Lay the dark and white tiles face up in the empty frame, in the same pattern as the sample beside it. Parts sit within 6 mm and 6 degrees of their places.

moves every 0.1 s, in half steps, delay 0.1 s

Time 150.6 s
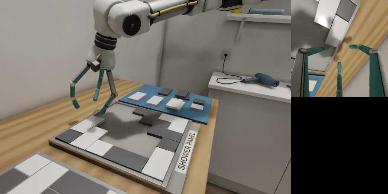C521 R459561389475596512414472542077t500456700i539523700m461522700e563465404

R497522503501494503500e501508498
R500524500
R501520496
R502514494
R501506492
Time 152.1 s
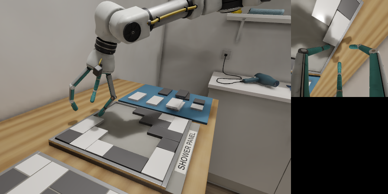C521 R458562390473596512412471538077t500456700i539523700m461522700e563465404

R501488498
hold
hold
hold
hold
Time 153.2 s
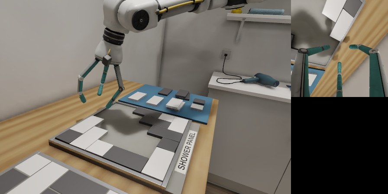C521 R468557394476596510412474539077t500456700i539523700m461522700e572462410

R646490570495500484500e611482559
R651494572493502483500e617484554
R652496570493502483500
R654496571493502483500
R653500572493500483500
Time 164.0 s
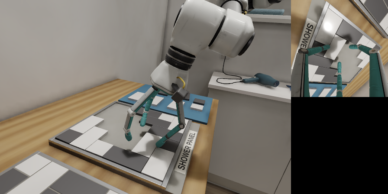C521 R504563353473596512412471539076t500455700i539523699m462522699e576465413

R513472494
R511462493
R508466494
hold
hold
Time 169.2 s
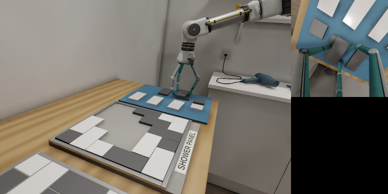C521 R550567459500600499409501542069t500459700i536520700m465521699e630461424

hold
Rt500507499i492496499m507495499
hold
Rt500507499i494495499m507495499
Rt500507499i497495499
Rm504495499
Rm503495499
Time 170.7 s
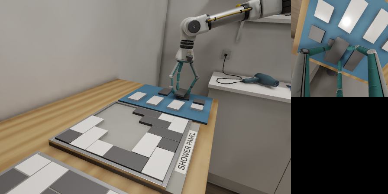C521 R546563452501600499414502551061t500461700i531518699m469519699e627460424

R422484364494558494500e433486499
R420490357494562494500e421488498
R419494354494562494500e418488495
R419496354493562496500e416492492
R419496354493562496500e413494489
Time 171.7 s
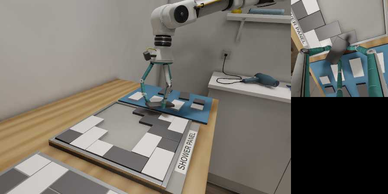C521 R515561399503599488477512597062t500461700i531518700m469519699e596456421

R421496355492562499500e414498468
R423498355492562499500
R423502360491560501500
R429504368491558501500
R440506386493550502500
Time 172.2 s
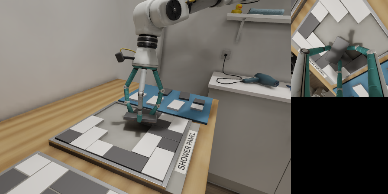C521 R499561372498598483517517597062t500461700i531518700m469519699e579457414

R451506404495540503500
R465504432495528503500e462508480
R479502455497518503500e479502487
hold
R498500487499506502500
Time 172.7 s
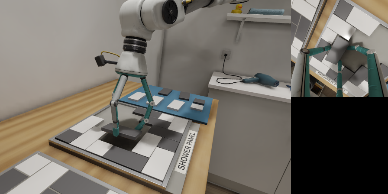C521 R490563357492598481538521590062t500461700i531518700m469519699e571458410

hold
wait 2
R501496498
hold
hold
R501504496502500501500
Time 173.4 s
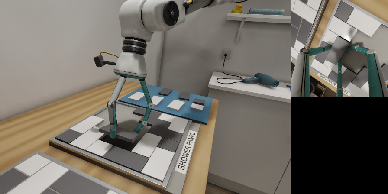C521 R489563356491598481539521589062t500461700i531518700m469519699e571458410

R501512496
R503518497
R501520498502500501500
R501518498
R501516498
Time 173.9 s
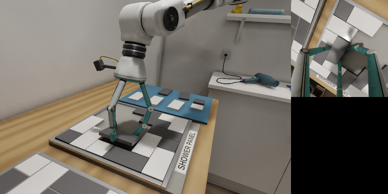C521 R489566356491598482539520590062t500461700i531518700m469519699e570459409

hold
R503506499t500506499i499496499m501496499
Rt500502500i500499500m500499500
Rt500499500i501500500m499500500
R501498496t500499500i501501500m499501500
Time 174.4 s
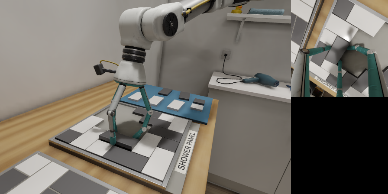C521 R489568356491598482539520590063t500459700i531519700m469519699e570460409

Rt500498500i502501500m498501500
Rt500498500i503501500m497502500
Rt500496500i504502500m496502500
Rt500499500m496502500
Rm496502500
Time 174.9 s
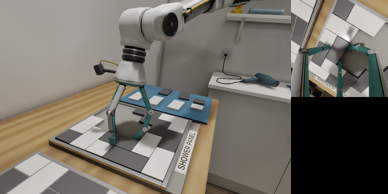C521 R489568356491598482539520590071t500456700i536521700m466521699e570460409

Rm496502500
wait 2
R504488506500496500500t500499500i503501500m495502501
R508478520502492501500m495502501
R518468548502482501500i502501500
R529464574504470499500m500499500
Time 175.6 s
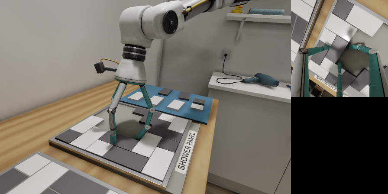C521 R490566359492598482536520591077t500456700i538522699m460523700e572459410

R540468605505458497500m502499500e553482530
R547476629507448498500e557486531
R551484642507442498500e562488530
R555492648509438499500
R557496651509438499500
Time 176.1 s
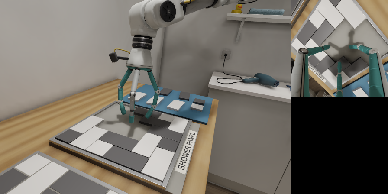C521 R499562383498599484505516599076t500456700i538522699m461523700e584457416

R556496652509436499500
R554496652508436501500e555502520
R557496651510436501500
R557498651510438503500
R557496651510438503500
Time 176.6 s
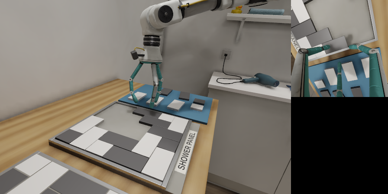C521 R510562413503599490464510593076t500456700i538522699m461523700e595457420

R558498651510438503500e546510513
R558496651510436503500e539504510
R558498653507436504500
R557498651507436504500
R556502646507440504500
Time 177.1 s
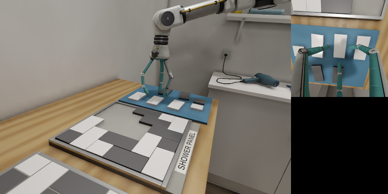C521 R521562443503600496430505571076t500456700i538522699m461523700e603459423

R555504637506444506500
R548504618506450506500
R538504596504460506500e497510501
R529504566503470503500
R518502542504480501500
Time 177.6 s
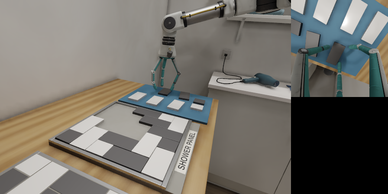C521 R529564466500600499411501546076t500456700i538522699m461523700e606461423

R510498520
R506496508
hold
hold
hold
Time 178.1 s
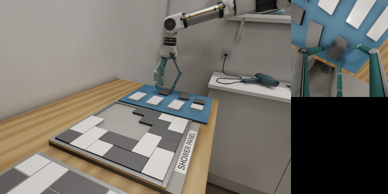C521 R531564469500600500409500541076t500456700i538522699m461523700e606461423

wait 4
R502496494
hold
hold
hold
R501506496
R502514494
R502524494
R502528494
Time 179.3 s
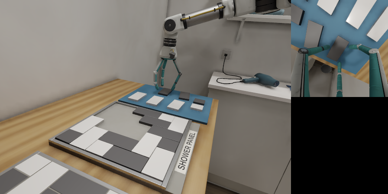C521 R531566468500600500409500541076t500456700i538522699m461523700e606462423

R501526496
R501518496
hold
hold
hold
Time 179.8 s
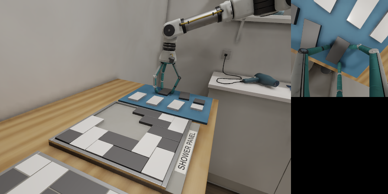C521 R531570468500600500409500541076t500456700i538522699m461523700e605463423

Rt500503500i498499500m503498500
Rt500505500i496498500m504497500
Rt500505500
Rt500505500i496498500m505497500
Rt500503499
Rt500506499i493496499m508496499
Ri494495499
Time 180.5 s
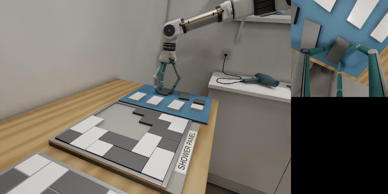C521 R531570468500600500409500541066t500461699i533520699m466520700e605463423

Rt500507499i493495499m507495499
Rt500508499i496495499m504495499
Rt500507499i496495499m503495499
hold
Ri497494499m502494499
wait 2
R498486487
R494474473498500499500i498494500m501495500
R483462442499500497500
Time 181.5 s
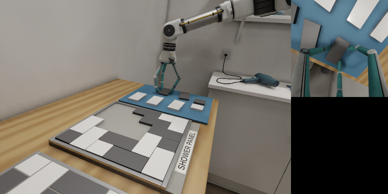C521 R530569468500600500409500541062t500461699i531519699m468519699e605463423

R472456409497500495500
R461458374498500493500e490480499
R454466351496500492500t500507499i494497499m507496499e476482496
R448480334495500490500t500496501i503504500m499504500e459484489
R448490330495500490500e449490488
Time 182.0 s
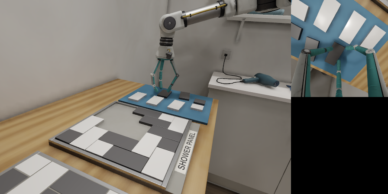C521 R524563448504600498409504541049t500469698i527514699m472514699e604459423

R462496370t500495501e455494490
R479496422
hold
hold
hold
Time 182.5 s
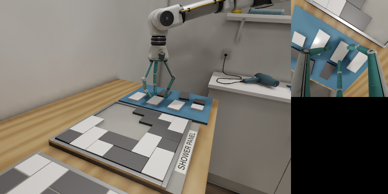C521 R518562429508600497409508541061t500463700i532518699m468519699e599458422

hold
hold
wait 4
R506490506502500501500t500496500i503502501m497502501
R510482520t500492500i506504501m493504501
R521476551503498503500t500493500i506504500m494503500
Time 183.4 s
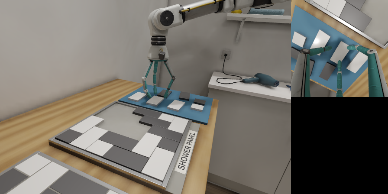C521 R518561430507600497409508541068t500459700i535520700m465520700e600458422

R531476581503498505500
R542486612504496508500
R547498627505496510500e540508507
R547508622505496510500
R540512605504496508500
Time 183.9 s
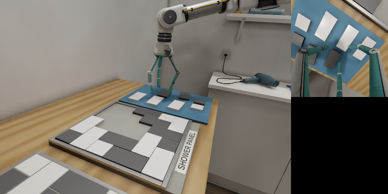C521 R525560450503600499408503539076t500456700i539522699m462522699e607458423

R531510575504498506500
R518506548503498503500
hold
R506498508
hold
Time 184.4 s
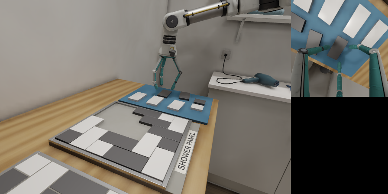C521 R529562461500600500407500538076t500456700i539522699m462522699e609460424

hold
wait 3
R503510497
R503522497499502502500
R503536497
R501540496
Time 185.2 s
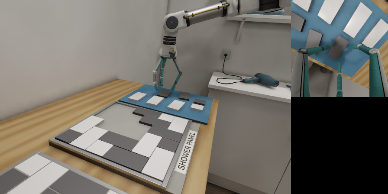C521 R529564461500600500408500538076t500456700i539522699m462522699e609461424

R502534494
R502524494
R501512496
hold
hold
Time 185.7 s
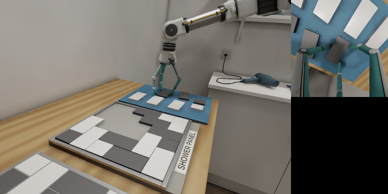C521 R529570461500600500408500539076t500456700i539522699m462522699e608463423

R501498496t500503500i498499500m502499500
Rt500505500i496498500m504498500
hold
Rt500505500i496498500m504498500
Rt500502500i498499500m502499500
Rt500506499i493496499m507496499
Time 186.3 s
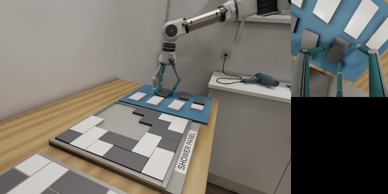C521 R529570461500600500408500539067t500460700i535521699m465520699e607463423

hold
Rt500507499i493495499m507495499
Ri496495499m504495499
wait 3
R501486496i498495500m502495500
R500474494500500500500
R495462482e497484501
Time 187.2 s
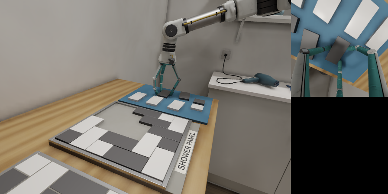C521 R529569461500600500408500539062t500461699i531519699m469519699e608463423

R491456463499500497500
R480460433499500496500
R470468404497500495500i499494499m502494499
R460478376496500492500
R454486357497502491500
